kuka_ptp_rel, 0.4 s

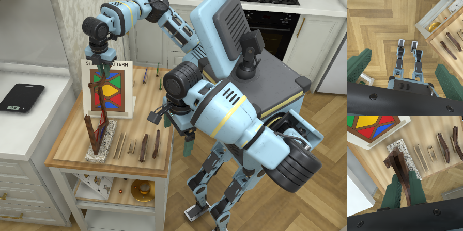R joints -20 137 42 86 126 -92 162, 474 -360 1235, -3 -4 -100, -70 72 -1, 15. L joints 146 30 -94 91 -53 106 -115, 401 140 1324, 1 0 -100, 0 -100 0, 110. Torso joints 488. Base. Camera 663 571 1919, -35 -61 -71, -89 46 4

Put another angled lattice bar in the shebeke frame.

R: PTP_REL {A1 0.11, A2 -0.12, A3 -0.03, A4 0.13, A5 -0.04, A6 -0.01, A7 0.02}
R: GRIP(0.2)
L: PTP_REL {A1 0.06, A2 -0.03, A3 0.03, A4 0.08, A5 0.05, A6 -0.01, A7 0.11}
SET_base({forward 3.0, left 0.6, turn_left 8.92})
